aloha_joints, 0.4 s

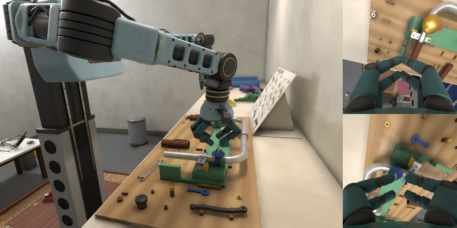R joints 81 29 -99 83 -91 74 31, 500 -108 114, -6 9 -99, -93 -38 2, 16, tips 19 -16 109, 19 16 109, -19 16 109, -19 -16 109. L joints 78 84 -84 114 -93 85 -45, 404 367 205, 0 0 -100, 25 -97 0, 0, tips 19 7 128, 19 -3 125, -19 -4 126, -19 6 127. Torso joints 749. Base. Camera 564 -675 364, -30 92 -26, 95 30 -6
[1.361, 1.462, -1.460, 1.998, -1.628, 1.490, -0.780, 0.00, 0.019, 0.007, 0.128, 0.019, -0.003, 0.125, -0.019, -0.004, 0.126, -0.019, 0.006, 0.127, 1.414, 0.505, -1.733, 1.442, -1.582, 1.284, 0.549, 0.14, 0.019, -0.016, 0.109, 0.019, 0.016, 0.109, -0.019, 0.016, 0.109, -0.019, -0.016, 0.109, 0.749, 0.000, 0.000, 0.000]

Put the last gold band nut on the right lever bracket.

[1.361, 1.464, -1.460, 1.999, -1.628, 1.489, -0.782, 0.04, 0.019, 0.012, 0.130, 0.019, -0.009, 0.128, -0.019, -0.010, 0.129, -0.019, 0.011, 0.129, 1.275, 0.452, -1.682, 0.995, -1.460, 1.243, -0.078, 0.14, 0.019, -0.016, 0.109, 0.019, 0.016, 0.109, -0.019, 0.016, 0.109, -0.019, -0.016, 0.109, 0.749, 0.000, 0.000, 0.000]
